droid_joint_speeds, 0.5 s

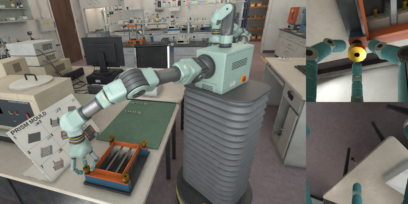R joints 107 66 -64 134 -115 148 153, 285 -299 373, 0 0 -100, 72 70 0, 142, tips 0 -82 147, 71 41 147, -71 41 147. L joints 32 101 -79 57 -70 69 157, 152 796 95, 0 0 -100, -65 -76 0, 39, tips 0 28 147, 24 -14 146, -24 -14 147. Torso joints 350. Base. Camera -517 907 692, 72 -54 -44, -62 -78 -6

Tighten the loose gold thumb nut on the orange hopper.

[0.00, 0.00, 0.00, 0.00, 0.00, 0.00, 0.00, 0.00, 0.000, 0.000, 0.000, 0.000, 0.000, 0.000, 0.000, 0.000, 0.000, -0.02, 0.00, 0.02, -0.01, -0.01, 0.01, 0.05, 0.72, 0.000, 0.000, 0.000, 0.000, 0.000, 0.000, 0.000, 0.000, 0.000, 0.000, 0.000, 0.000, 0.000]
